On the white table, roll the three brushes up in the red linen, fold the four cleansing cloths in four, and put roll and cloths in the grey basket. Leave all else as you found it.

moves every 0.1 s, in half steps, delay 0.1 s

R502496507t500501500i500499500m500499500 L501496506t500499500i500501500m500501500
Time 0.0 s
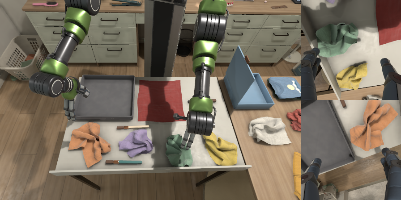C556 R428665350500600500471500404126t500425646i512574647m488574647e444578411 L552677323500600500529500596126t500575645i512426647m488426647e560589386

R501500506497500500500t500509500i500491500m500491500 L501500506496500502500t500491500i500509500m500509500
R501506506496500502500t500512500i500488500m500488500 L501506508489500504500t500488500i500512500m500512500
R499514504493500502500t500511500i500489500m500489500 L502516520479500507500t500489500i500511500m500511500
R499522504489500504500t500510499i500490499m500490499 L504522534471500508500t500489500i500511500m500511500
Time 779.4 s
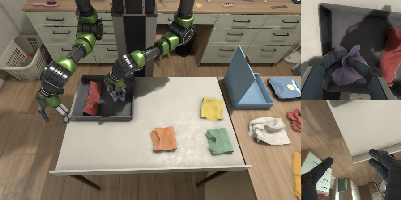C556 R403674332501591458598491484077t500452645i512546646m488546646e434628438 L464690379500600500400500497000t500497643i512482647m488479645e547628437

L499542443
L498532460
L500518477
hold
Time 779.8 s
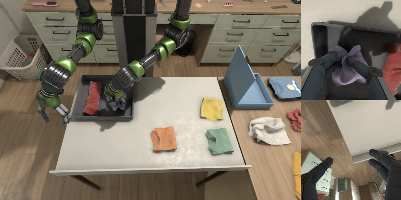C556 R403674332501591458598491484077t500452645i512546646m488546646e434628438 L463697370500600500400500497000t500497643i512482647m488479645e541628432

hold
hold
L498504499
L498510496
L495518491
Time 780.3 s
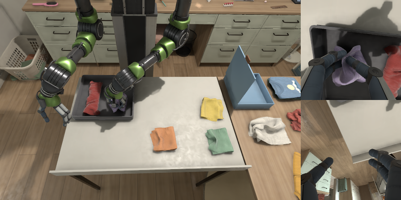C556 R403674332501591458598491484077t500452645i512546646m488546646e434628438 L463698369500600500400500497000t500497643i512482647m488479645e540628431

L494522488
L494526488
L493528489
L493528492
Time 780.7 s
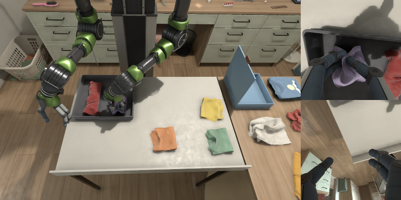C556 R403674332501591458598491484077t500452645i512546646m488546646e434628438 L462703366500600500400500498000t500497643i512482647m488479645e538628428

L494526495
L495520496
L497516498
hold
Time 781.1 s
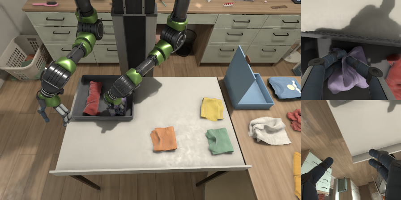C556 R403674332501591458598491484077t500452645i512546646m488546646e434628438 L461706365500600500400500497000t500497643i512482647m488479645e536628426

hold
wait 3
L500506503
L500510503
L500506503502500501500
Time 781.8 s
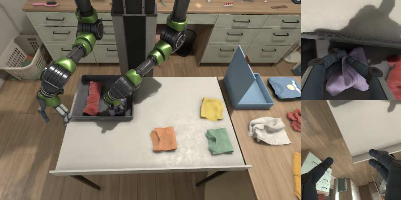C556 R403674332501591458598491484077t500452645i512546646m488546646e434628438 L461707365500600500400500497000t500497643i512482647m488479645e536628426

L502502501
L502500501
hold
hold
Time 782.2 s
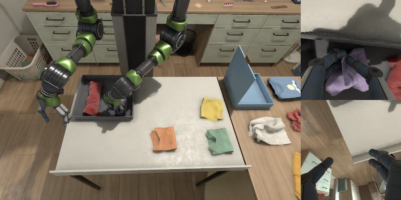C556 R403674332501591458598491484077t500452645i512546646m488546646e434628438 L461708365500600501400500497000t500497643i512482647m488479644e535628426

Lt500492495i500514495m500504499
Lt500510501i500502498m500496501
Lt500530503i500486499m500487502
Lt500541503i500479500m500483502
Lt500537501i500478500m500483502
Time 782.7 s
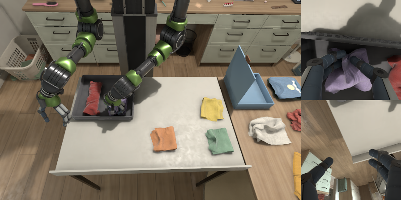C556 R403674332501591458598491484077t500452645i512546646m488546646e434628438 L461708365500600501400500497032t500521646i512473647m488470646e535628426

Lt500521499i500487500m500487501
Lt500511499i500495500m500490501
Lt500506499i500499500
Li500501500m500494500
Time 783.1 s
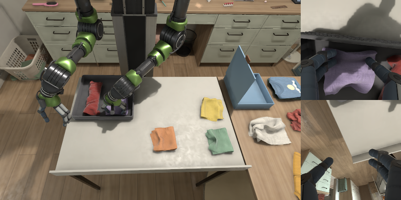C556 R403674332501591458598491484077t500452645i512546646m488546646e434628438 L461708365500600501400500497063t500541645i512461647m488461647e535628426

Lt500499500i500502500m500500499
L502502501t500493500i500504499m500505499
Lt500489499i500507499m500508499
Lm500508500
Lt500494500
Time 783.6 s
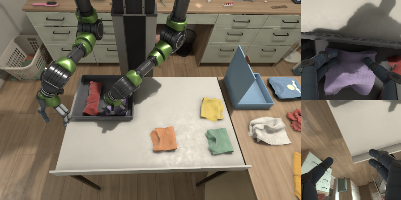C556 R403674332501591458598491484077t500452645i512546646m488546646e434628438 L461708365500600501400500497050t500533644i512467646m488465646e535628426

Li500503500m500505500
Lt500499501
hold
L500502503i500501501m500502501
hold
Lt500501501
hold
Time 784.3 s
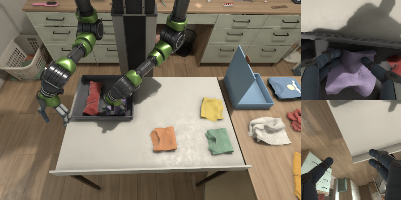C556 R403674332501591458598491484077t500452645i512546646m488546646e434628438 L461708365500600501400500497046t500532646i512470647m488469647e535628426

hold
L502500501
hold
hold
Lt500499500
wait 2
L500502503m500502500
hold
L500500503
L502494501
L502484501
L502472501
L502462501i500501500
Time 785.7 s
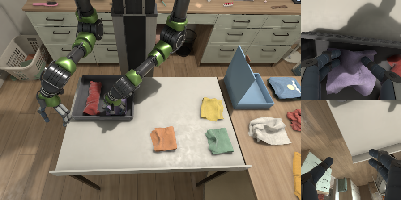C556 R403674332502591458598491484077t500452645i512546646m488546646e434628438 L461707365500600501400500497044t500531646i512470647m488470647e536628426

L503460502t500503500i500497500m500497500
L505462504t500508500i500492500m500492500
L503468502m500492500
L503476502
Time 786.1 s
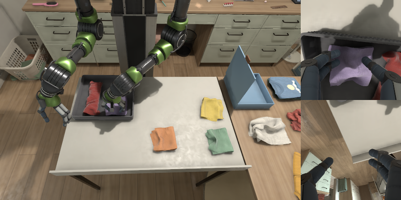C556 R403674332502591458598491484077t500452645i512546646m488546646e434628438 L461701365500600500400500497052t500536646i512466647m488466647e537628427

L502486501
L502492501
hold
hold
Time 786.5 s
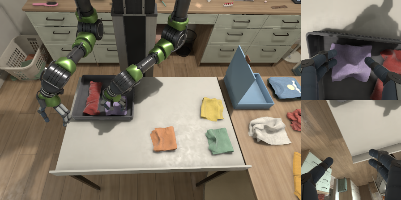C556 R403674332502591458598491484077t500452645i512546646m488546646e434628438 L461698365500600501400500497059t500539646i512463647m488463647e537628428

hold
L521486496t500496500i500504500m500504500
L542472490t500488500i500512500m500512500
L575456480t500488500i500512500m500512500
L598452473498500499500t500488500i500512500m500512500
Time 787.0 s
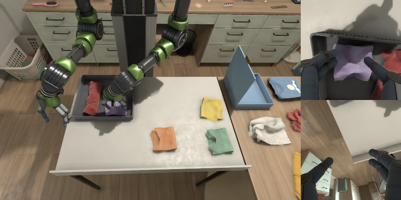C556 R403674332502591458598491484077t500452645i512546646m488546646e434628438 L465696364500600501400500497047t500532646i512469647m488469647e540628430

L617460468t500487500i500512500m500512500
L627474466497500498500t500487500i500512500m500512500
L629486462496500499500t500496500i500502500m500502500
L629492462t500494498i500505499m500505499
